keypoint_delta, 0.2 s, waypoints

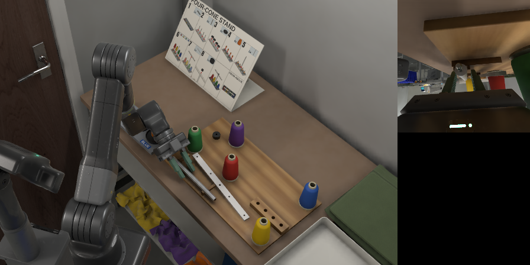R -24 1442 1061, 52 58 -62, 77 0 64, 34. Base. Camera 1469, 1 76 65, 100 -1 0

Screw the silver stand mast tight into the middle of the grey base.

R500501500525500521473501478 B500500500
